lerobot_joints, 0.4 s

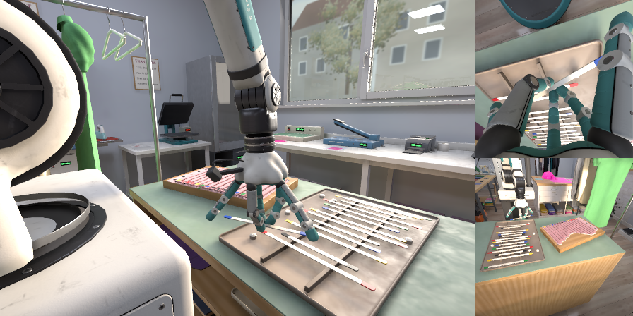R joints -14 14 134 -6 31 -2, 423 77 68, 1 -5 -100, 93 36 -1, 9, tips 0 -13 147, 108 -35 133, 7 10 147, -7 10 147, -106 -34 135. Torso joints 706. Base. Camera 100 -234 299, 62 75 -21, 77 -64 -2
{"j1.pos": -13.9, "j2.pos": 14.5, "j3.pos": 134.3, "j4.pos": -6.0, "j5.pos": 31.3, "j6.pos": -1.8, "grip.pos": 6, "thumb_x.pos": 0.0, "thumb_y.pos": -13.4, "thumb_z.pos": 146.8, "index_x.pos": 108.3, "index_y.pos": -35.2, "index_z.pos": 133.4, "middle_x.pos": 7.2, "middle_y.pos": 9.6, "middle_z.pos": 147.2, "ring_x.pos": -7.5, "ring_y.pos": 9.7, "ring_z.pos": 147.2, "little_x.pos": -105.6, "little_y.pos": -34.0, "little_z.pos": 135.1, "t1.pos": 706.3, "forward.pos": 0.0, "left.pos": 0.0, "turn_left.pos": 0.0}

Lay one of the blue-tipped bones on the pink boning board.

{"j1.pos": -23.0, "j2.pos": 15.8, "j3.pos": 132.2, "j4.pos": -4.6, "j5.pos": 31.4, "j6.pos": -11.6, "grip.pos": 0, "thumb_x.pos": 0.0, "thumb_y.pos": -10.4, "thumb_z.pos": 145.3, "index_x.pos": 109.3, "index_y.pos": -35.7, "index_z.pos": 132.6, "middle_x.pos": 6.0, "middle_y.pos": 7.4, "middle_z.pos": 146.1, "ring_x.pos": -5.2, "ring_y.pos": 6.6, "ring_z.pos": 146.5, "little_x.pos": -105.4, "little_y.pos": -33.8, "little_z.pos": 135.3, "t1.pos": 706.3, "forward.pos": -0.1, "left.pos": 0.1, "turn_left.pos": 0.0}
